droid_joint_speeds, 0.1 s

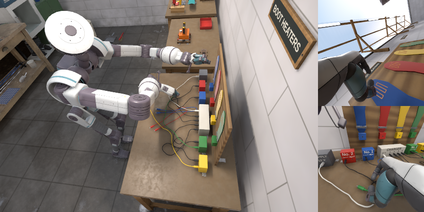R joints 118 15 -118 114 -147 80 -22, 669 137 46, 27 41 -87, 85 -53 1, 10, tips 24 37 133, 26 80 135, 8 54 93. L joints 79 41 -49 87 27 29 -11, 920 122 390, 91 -40 16, 37 57 -73, 11, tips 24 -36 133, 26 -80 136, 9 -54 93. Torso joints 445. Base. Camera 802 -835 1127, -17 60 -78, 98 14 -11

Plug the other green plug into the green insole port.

[-0.07, -0.09, 0.05, -0.13, 0.05, 0.06, 0.07, 0.91, 0.000, 0.000, 0.000, 0.000, 0.000, 0.000, 0.000, 0.000, 0.000, 0.00, 0.00, 0.00, -0.01, 0.00, 0.01, 0.00, 0.91, 0.000, 0.000, 0.000, 0.000, 0.000, 0.000, 0.000, 0.000, 0.000, 0.000, 0.000, 0.000, 0.00]
